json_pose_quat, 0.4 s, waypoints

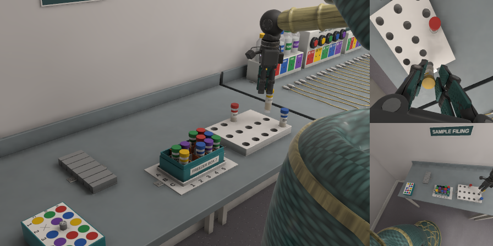R 804 -442 156, 0 1 -100, 85 -53 -1, 27. Base. Camera -213 491 669, 77 -46 -44, -50 -87 3
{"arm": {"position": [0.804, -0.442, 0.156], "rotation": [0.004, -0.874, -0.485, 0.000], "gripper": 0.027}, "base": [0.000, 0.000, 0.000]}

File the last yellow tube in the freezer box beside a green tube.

{"arm": {"position": [0.790, -0.384, 0.216], "rotation": [0.003, -0.874, -0.485, 0.001], "gripper": 0.021}}
